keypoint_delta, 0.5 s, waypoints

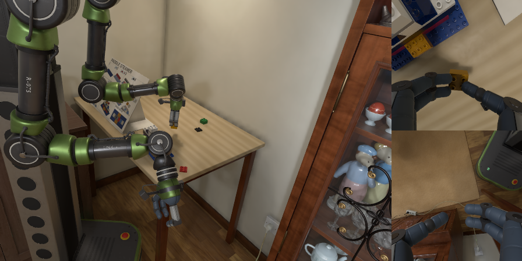R -23 640 582, -1 99 -12, -52 10 85, 25, tips 0 -22 130, 12 20 130, -12 20 130. L -39 619 1175, -1 100 1, 6 0 100, 15, tips 0 16 129, 12 -16 130, -12 -16 131. Base. Camera 698, 5 48 88, 99 -11 0

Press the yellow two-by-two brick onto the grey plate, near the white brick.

R499500500t500500499i500500500m500500500 L462455396511501480488500520t500494497i500504498m500504498 B500500499
